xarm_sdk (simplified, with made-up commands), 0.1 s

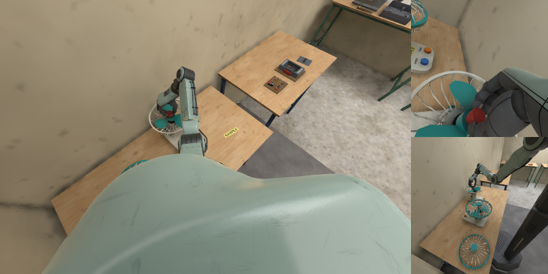R 674 -54 235, -1 0 -100, 29 96 0, 23, tips 19 35 149, 31 77 150, 8 78 150, -13 50 70. Base. Camera 88 -26 975, 42 -19 -89, -40 -92 0
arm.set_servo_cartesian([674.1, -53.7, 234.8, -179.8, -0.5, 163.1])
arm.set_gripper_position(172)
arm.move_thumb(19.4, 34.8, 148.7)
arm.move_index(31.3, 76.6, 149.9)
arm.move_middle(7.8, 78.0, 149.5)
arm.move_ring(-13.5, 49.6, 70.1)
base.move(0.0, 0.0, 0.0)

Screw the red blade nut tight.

arm.set_servo_cartesian([674.3, -53.8, 234.7, -179.8, 0.0, 144.6])
arm.set_gripper_position(63)
arm.move_thumb(20.4, 50.8, 143.7)
arm.move_index(29.3, 68.6, 146.9)
arm.move_middle(7.8, 70.0, 146.5)
arm.move_ring(-13.5, 50.4, 68.0)
